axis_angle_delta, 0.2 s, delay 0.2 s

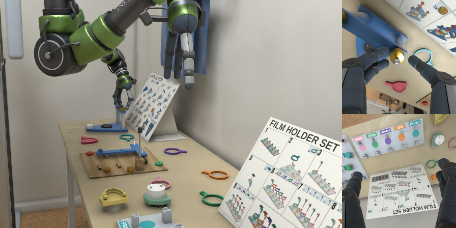R 301 -469 393, 0 1 -100, 14 99 0, 126, tips 0 -75 146, 12 74 147, -12 74 147. L 425 554 125, -3 2 -100, 49 -87 -3, 33, tips 0 25 146, 12 -25 147, -12 -25 146. Base. Camera 17 -1170 481, 35 91 -22, 94 -35 3

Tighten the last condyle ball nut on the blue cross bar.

right position: 0.0 0.0 0.0; rotation: 0.82 -0.57 0.01 0.1; thumb: 0.0 0.0 0.0; index: 0.0 0.0 0.0; middle: 0.0 0.0 0.0
left position: 0.3 0.3 0.0; rotation: 0.01 -0.01 1.00 55.3; gripper: 3.3; thumb: 0.0 0.0 0.0; index: 0.0 0.0 0.0; middle: 0.0 0.1 0.0
base: 0.0 0.0 0.0
